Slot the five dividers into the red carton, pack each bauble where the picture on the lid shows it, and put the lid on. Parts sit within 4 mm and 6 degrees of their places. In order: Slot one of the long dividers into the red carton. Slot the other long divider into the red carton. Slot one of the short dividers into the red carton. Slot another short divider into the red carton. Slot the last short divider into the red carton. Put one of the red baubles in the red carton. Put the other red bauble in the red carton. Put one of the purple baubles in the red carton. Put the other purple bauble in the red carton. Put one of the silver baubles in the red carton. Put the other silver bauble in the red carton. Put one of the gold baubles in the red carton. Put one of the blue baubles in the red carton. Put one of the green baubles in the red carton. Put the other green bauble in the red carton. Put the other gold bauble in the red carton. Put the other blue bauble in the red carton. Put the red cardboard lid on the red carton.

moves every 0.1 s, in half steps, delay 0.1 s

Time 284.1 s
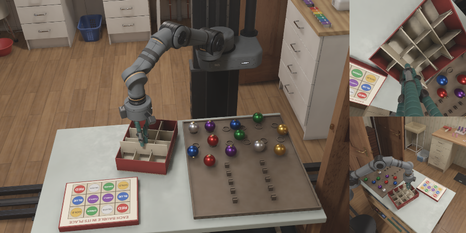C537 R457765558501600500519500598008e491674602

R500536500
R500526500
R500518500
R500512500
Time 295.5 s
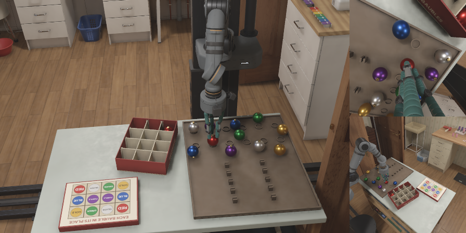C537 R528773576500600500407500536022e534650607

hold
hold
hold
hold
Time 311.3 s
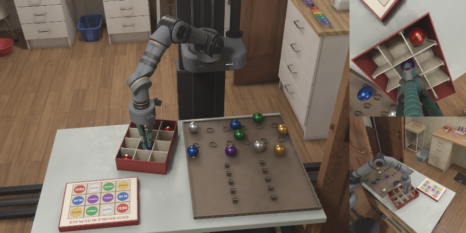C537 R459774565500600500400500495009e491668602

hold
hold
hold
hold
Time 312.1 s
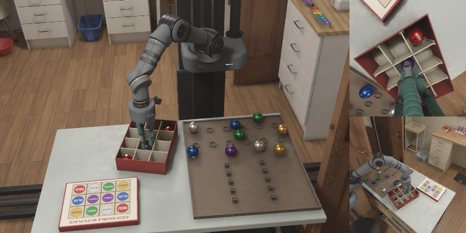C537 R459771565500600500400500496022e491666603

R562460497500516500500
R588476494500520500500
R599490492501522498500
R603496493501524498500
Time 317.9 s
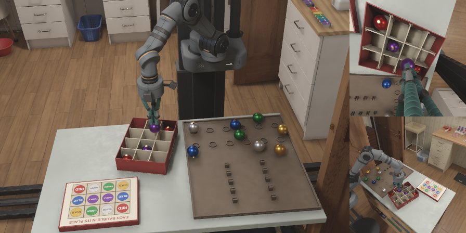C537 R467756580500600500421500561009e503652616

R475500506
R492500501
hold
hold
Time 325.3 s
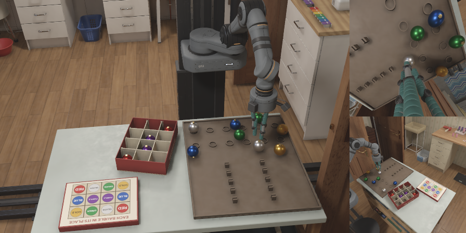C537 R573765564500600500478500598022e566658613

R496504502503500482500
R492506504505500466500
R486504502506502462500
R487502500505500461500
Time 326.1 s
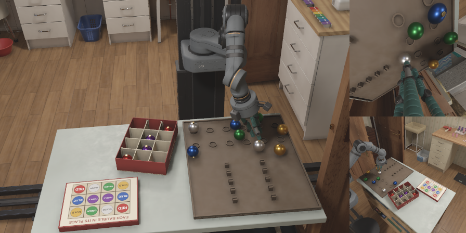C537 R570766565538593506479503598022e548661606

hold
hold
hold
R503500502498500516500
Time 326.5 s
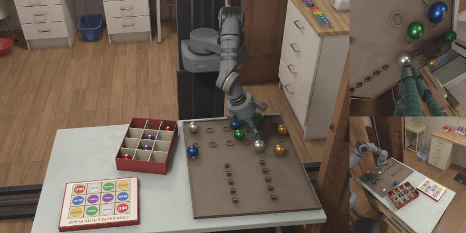C537 R570766565542591506479503598022e546661605

R511498506496500532500
R520496507493500540500
R516496505494500541500
R512496504494500541500
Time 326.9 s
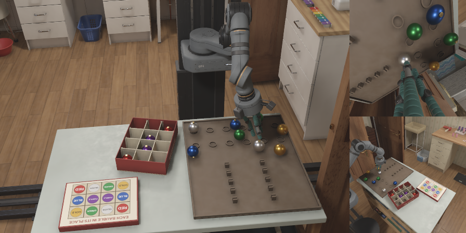C537 R572766566525597504479502598022e555658610

R512496501494500538500
R509496502495500524500
hold
hold
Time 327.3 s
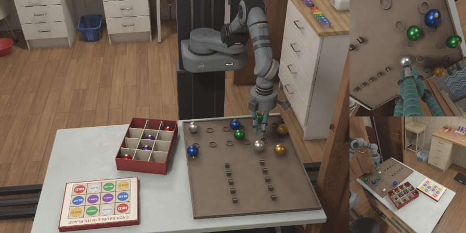C537 R575765567500600499479500598022e567658615

hold
R496502489
R492502481503500500500
R492502484
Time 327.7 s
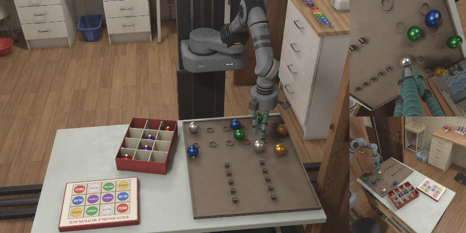C537 R574765566500600500479500598022e567658614

hold
hold
hold
hold
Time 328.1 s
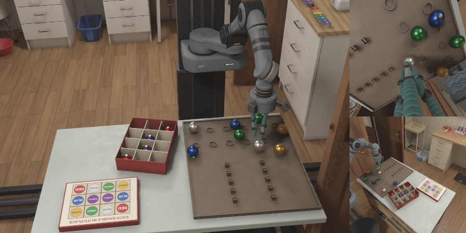C537 R573765564500600501479499598022e566659612

hold
R499500502501500488500
R498500503504500478500
R493500502505500474500
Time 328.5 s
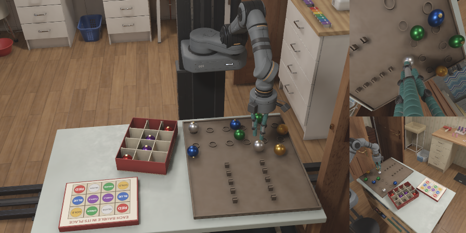C537 R573765564503600501479500598022e565659612

R493502502506500472500
R495502504506500472500
R495500504505500474500
hold
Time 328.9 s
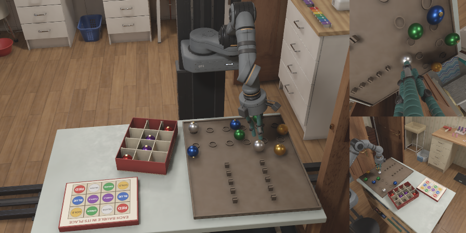C537 R572766565522597505478500598022e556659609

hold
R504500501501500498500
hold
hold
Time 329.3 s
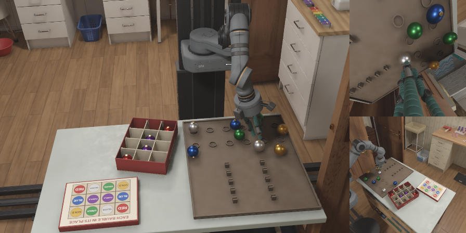C537 R572765565529595506478500598022e553659607

R502500501498500513500
R506500502495500524500
R510498503494500528500
R509498502493500530500
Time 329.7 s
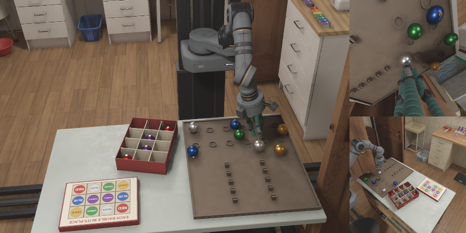C537 R572765565522597505478500598022e556658609

R506498499493500530500
R507498500493500525500
R504500501495500516500
hold
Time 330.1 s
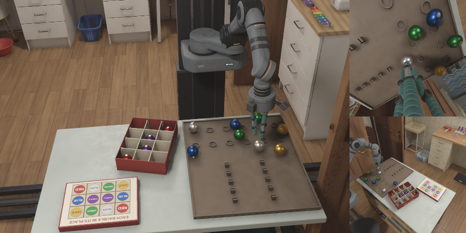C537 R574765565502600500479500598022e566658613

hold
hold
R498498496503500500500
R496498492504500498500
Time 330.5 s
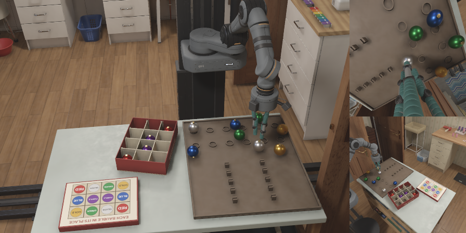C537 R574765566499600499479500598022e567658614

R494500491
hold
hold
hold
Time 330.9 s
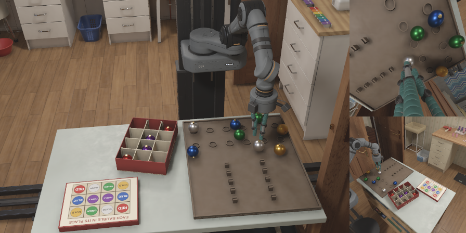C537 R573765564500600501479499598022e566659612

R499502502502500487500
R495504504506500472500
R489502502508500466500
R493502500508500466500
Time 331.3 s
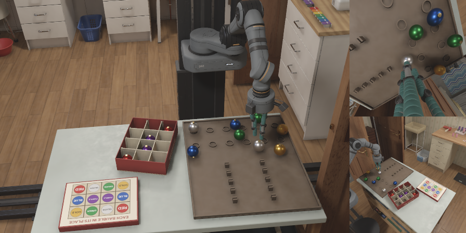C537 R572765565512599504478499598022e559658610

R496502502509500469500
R496502502507500470500
R496500499505502481500
R497500500502502491500
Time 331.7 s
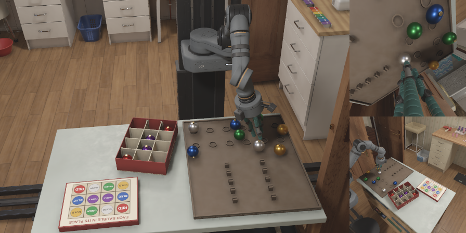C537 R572766565531595508478499598022e551660605

R502500501
hold
R500500500500500503500
R503500502498500513500
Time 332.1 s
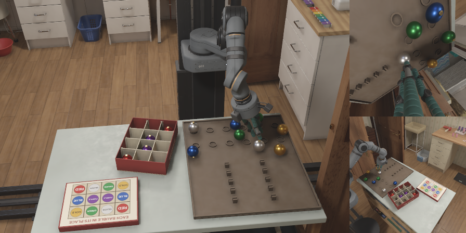C537 R571766565535593509479499598022e549661605

R509498504493498525500
R514498508491500531500
R512498507492500534500
R509498504492500534500
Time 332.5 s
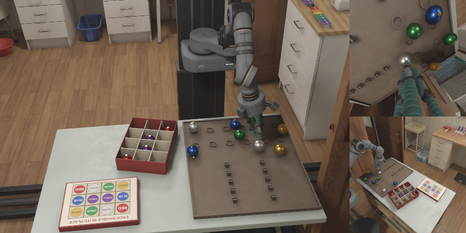C537 R573766566521598505479499598022e557658609

R509496504491500531500
R508498503494500518500
hold
R496500499500500503500
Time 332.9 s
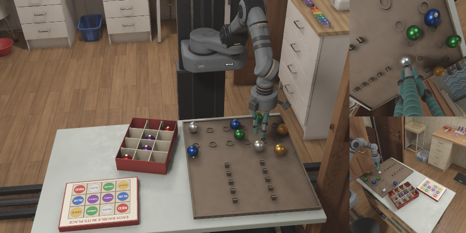C537 R575765567501600500479500598022e567657614

R498500499
hold
hold
R507500498
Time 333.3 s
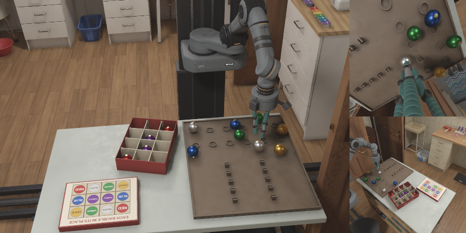C537 R574765567499600500479500598022e567657614

R511500496500500497500
R510500497
hold
hold
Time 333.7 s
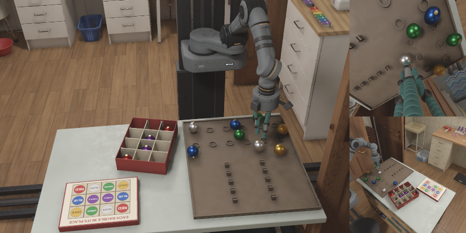C537 R576765566501600500479500598022e568658614

hold
R519502515
R539502532
R556504548
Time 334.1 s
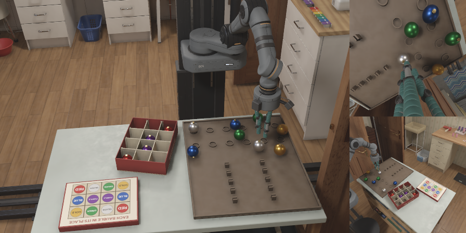C537 R579765568501600500479500598022e568657615

R562504554
R558504552
R553504546
R545504540
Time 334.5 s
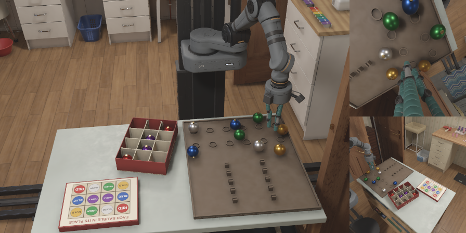C537 R591766579500600500479500598022e576656622

R535502529
R521502516
hold
hold
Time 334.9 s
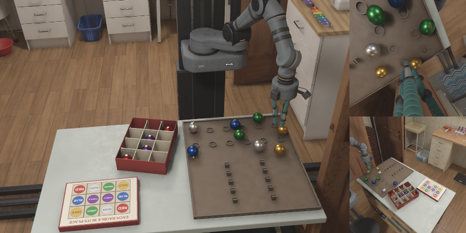C537 R598767584500600500479500598022e581655626

hold
R492482494
R481468485502500501500
R460478470
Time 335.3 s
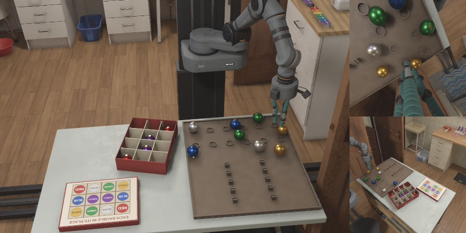C537 R596763583500600500479500598022e579654626

R446500456
R439510448e469518464
R438512450
R444512458499500502500
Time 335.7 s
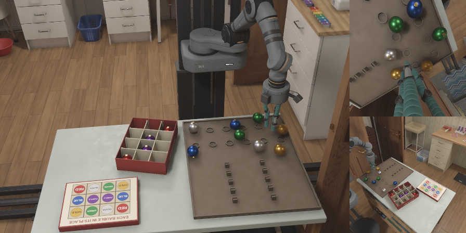C537 R585764574500600501479499598022e574655621

R452514461
R461514468
R471512475
R484506488
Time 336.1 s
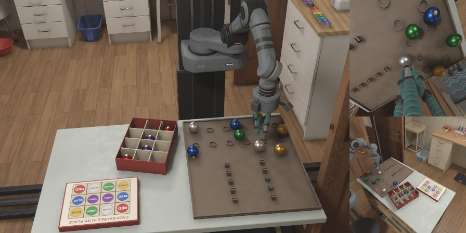C537 R575767566500600501479499598022e568659614

R495502496
hold
R500500500
R500502500
R500514500
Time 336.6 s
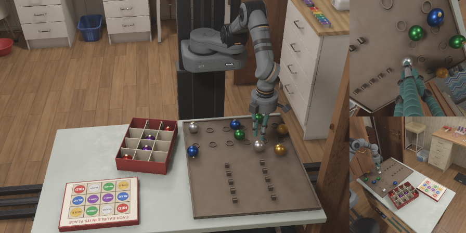C537 R574767565499600500479500598022e567659613

R500528500
R500532500
R500526500
hold
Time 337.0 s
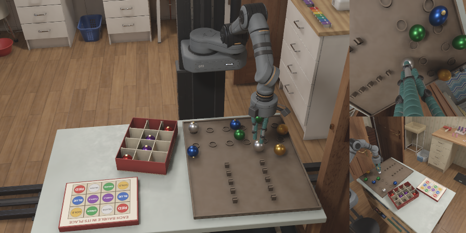C537 R574772565499600501479499598022e568662611

R499504502
R500500500
hold
hold
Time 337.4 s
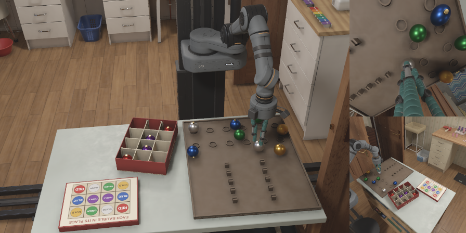C537 R574774565499600500479500598022e568663610

hold
R500500500500500500486
hold
hold
hold
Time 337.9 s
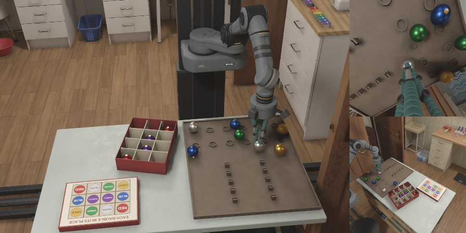C537 R574774565499600500479500598010e568663610

hold
hold
R500486500
R500460500
